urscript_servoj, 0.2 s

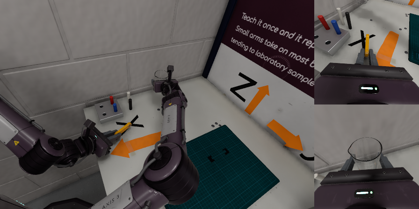R joints -53 140 33 71 4 18 -59, 784 -260 885, 79 45 -41, 50 -87 1, 70. L joints 132 -11 -105 112 -66 -29 14, 448 -173 818, 80 -34 -49, -39 -92 0, 14. Torso joints 435. Camera 149 -392 1378, 68 14 -72, 29 -95 9
servoj([-0.9271, 2.4478, 0.5760, 1.2454, 0.0626, 0.3126, -1.0311]) # right
rq_move(92) # right
servoj([2.3086, -0.1874, -1.8291, 1.9471, -1.1570, -0.5077, 0.2422]) # left
rq_move(223) # left
set_torso([0.435])

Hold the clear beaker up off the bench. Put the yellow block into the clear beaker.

servoj([-0.8084, 2.3946, 0.5412, 1.4020, 0.0568, 0.2401, -1.0851]) # right
rq_move(113) # right
servoj([2.3702, -0.0706, -1.7386, 2.0168, -1.2017, -0.4172, 0.2120]) # left
rq_move(254) # left
